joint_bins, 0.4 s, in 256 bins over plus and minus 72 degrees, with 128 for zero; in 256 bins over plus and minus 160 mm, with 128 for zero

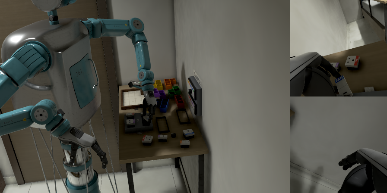R joints -47 46 40 144 48 -66 20, 276 -390 237, 0 0 -100, 100 0 0, 96, tips 15 -12 123, 21 106 124, 4 106 125. L joints 84 50 -139 104 -75 -2 165, 344 185 80, -20 -21 -96, -68 73 -2, 24, tips 15 -20 124, 16 -74 125, 7 -44 63. Torso joints 416. Base. Camera 683 -1116 841, -23 87 -43, 97 21 -8

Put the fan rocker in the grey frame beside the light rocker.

128 128 128 128 128 128 128 255 128 128 128 128 128 128 128 128 128 133 130 118 134 183 110 88 24 128 128 128 128 128 128 128 128 128 128 128 128 128
